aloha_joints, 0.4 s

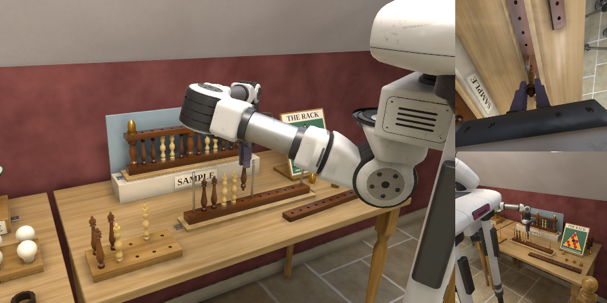R joints -24 104 95 101 78 83 38, 698 -224 171, 0 1 -100, -92 39 1, 16. Torso joints 633. Base. Camera 81 684 635, 56 -74 -36, -79 -61 3
[-0.425, 1.807, 1.661, 1.763, 1.353, 1.446, 0.657, 0.14, 0.633, 0.000, 0.000, 0.000]

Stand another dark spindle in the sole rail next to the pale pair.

[-0.421, 1.777, 1.696, 1.771, 1.391, 1.413, 0.648, 0.00, 0.633, 0.000, 0.000, 0.000]
